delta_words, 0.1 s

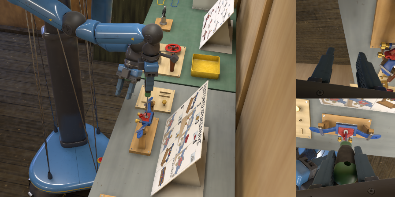R 40 868 1103, -1 100 1, 11 1 -99, 34. L -63 992 1185, -24 87 -44, 88 0 -47, 42. Base. Camera 1157, 3 65 76, 100 -4 0

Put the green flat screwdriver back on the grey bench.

R up 6 ccw 2 close 33 L right 0 B500500500
